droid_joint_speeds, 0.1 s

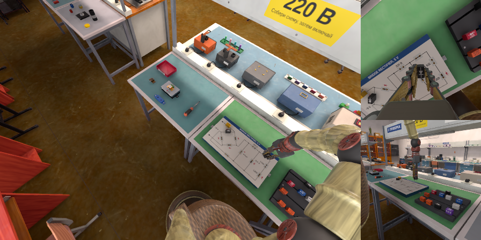R joints -13 35 32 87 0 27 35, 592 127 119, -1 0 -100, -38 -92 1, 19. Torso joints 383. Base. Camera 16 246 1054, 26 37 -89, 82 -57 0

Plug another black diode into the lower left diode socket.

[-0.32, -0.03, 0.02, 0.04, -0.09, 0.03, -0.36, 1.00, 0.000, 0.000, 0.000, 0.00]
